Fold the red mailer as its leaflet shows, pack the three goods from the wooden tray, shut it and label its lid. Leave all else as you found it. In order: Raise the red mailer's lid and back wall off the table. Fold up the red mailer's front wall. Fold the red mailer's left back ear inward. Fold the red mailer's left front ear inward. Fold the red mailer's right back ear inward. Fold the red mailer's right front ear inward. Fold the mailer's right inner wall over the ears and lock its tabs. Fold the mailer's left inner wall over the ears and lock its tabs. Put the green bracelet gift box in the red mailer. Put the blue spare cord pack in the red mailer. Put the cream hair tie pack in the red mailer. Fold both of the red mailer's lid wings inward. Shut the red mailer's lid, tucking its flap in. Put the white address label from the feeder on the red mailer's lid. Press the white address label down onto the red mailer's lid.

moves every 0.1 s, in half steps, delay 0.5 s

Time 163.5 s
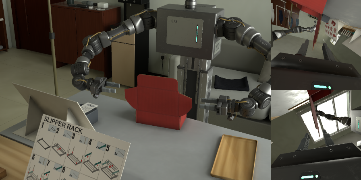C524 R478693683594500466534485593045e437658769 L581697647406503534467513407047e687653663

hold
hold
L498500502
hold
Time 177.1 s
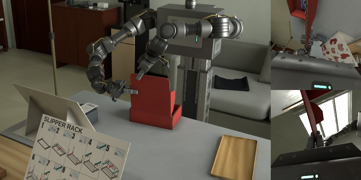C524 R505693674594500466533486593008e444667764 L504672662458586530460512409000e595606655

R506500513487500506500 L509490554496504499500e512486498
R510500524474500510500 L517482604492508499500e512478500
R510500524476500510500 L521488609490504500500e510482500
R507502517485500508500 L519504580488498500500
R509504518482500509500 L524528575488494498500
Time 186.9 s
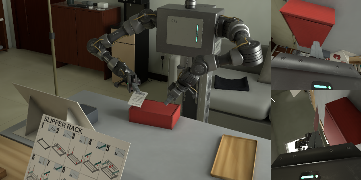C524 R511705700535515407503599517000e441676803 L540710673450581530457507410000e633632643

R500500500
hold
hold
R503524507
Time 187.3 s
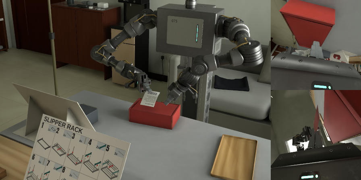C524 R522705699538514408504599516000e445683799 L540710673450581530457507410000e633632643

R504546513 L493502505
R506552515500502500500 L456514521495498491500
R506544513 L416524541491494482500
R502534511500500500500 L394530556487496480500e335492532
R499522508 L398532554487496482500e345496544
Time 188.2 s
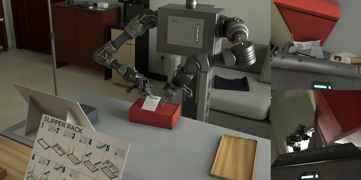C524 R523714701537514408504599516000e449687801 L532713677455585527459507409000e620633645

L500510498
R498500502500500500500 L500508500
hold
R500500500
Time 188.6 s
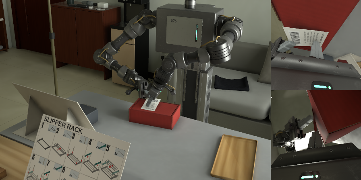C524 R523717703537513408504599516000e450688802 L517719685463590521460504408000e598634651

R503500507
R507500517 L500504500500500500530
R516500539e503504521 L503490505
R523496558500500500538e504504535 L506476515498500498500
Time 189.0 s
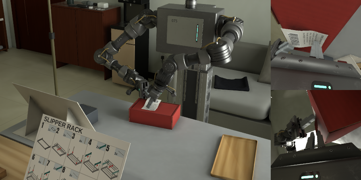C524 R523717703537513408504599516012e450688802 L518721685463590520460504408000e598635651

R522478575e502496549 L517476545488498484500
R511458579 L527486569478496472500
R476452571 L524506563481498477500
R440458557 L513522533
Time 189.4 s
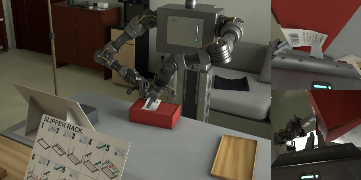C524 R524717705537514408504599516012e450689804 L518721685462590520461504408000e598635651

R422460544 L507530509
R421462536 L504526499
R425464536 L502516498500500500500
R431468537
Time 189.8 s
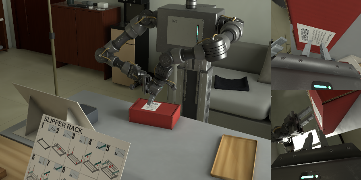C524 R528713718537514408504599516030e450687812 L521717693471595513462501408030e590629655

R449478524
R470488509
R490496500
hold
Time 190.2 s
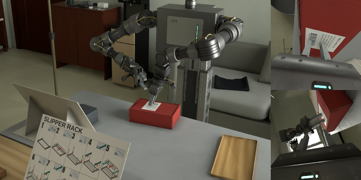C524 R514704728537514408504599516050e441670824 L523722697475596510462500407030e586631657

hold
hold
hold
hold
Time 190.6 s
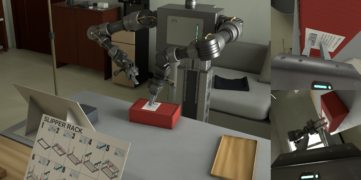C524 R503699734537514408504599516050e437656831 L523722697475596509462499407030e586631657

R498502498
hold
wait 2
Re500500502 L515464494502500498520e511466492
L533424487e534434479
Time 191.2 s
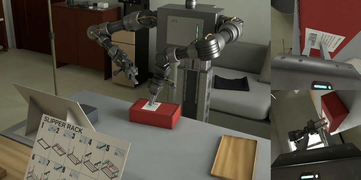C524 R503699734537514408504599516050e437656832 L523722697475596509462499407030e586631657

L559414473503500505500e573434461
L585438463505500509500
L601458454506500511500
L605466450506500511500
L603468452504500511500
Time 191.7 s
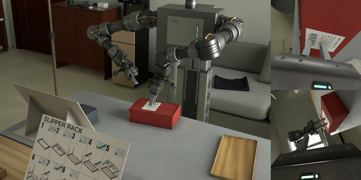C524 R503700734537514408504599516050e437656832 L524720697476597509462499407034e586629657

L600468456504500511500e653488480
L594470459505500509500e645486493
L583474463505500509500
L559482473
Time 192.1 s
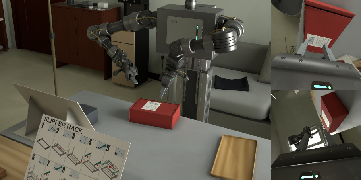C524 R503699734537514408504599516050e437656832 L539706690471595511463500407050e607620648

L533490485501502504500
L511496494
hold
hold
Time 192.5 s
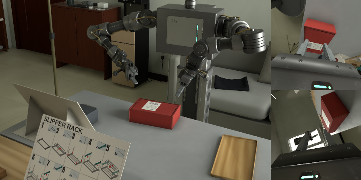C524 R503699734537513408504599516050e437656832 L560699680463592514463500407050e637618643

hold
hold
hold
hold
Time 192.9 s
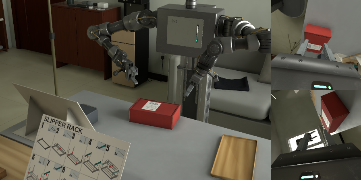C524 R503699734537514408504599516050e437656832 L568697676460590516462499408050e652618645

hold
hold
hold
hold
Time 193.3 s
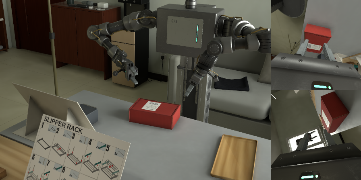C524 R503699734537514408504599516050e437656832 L568697676460590516462500408050e651618645

hold
hold
hold
hold
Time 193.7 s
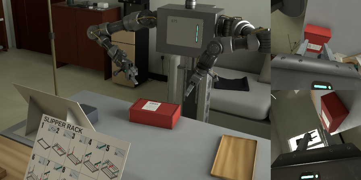C524 R503699734537514408504599516050e437656832 L568697676460590516462500408050e651618645

hold
hold
hold
hold
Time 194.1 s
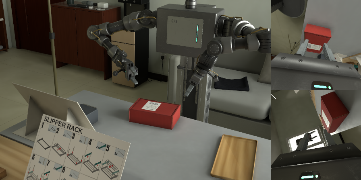C524 R503699734537514408504599516050e437656832 L568697676460590516462500408050e651618645

done
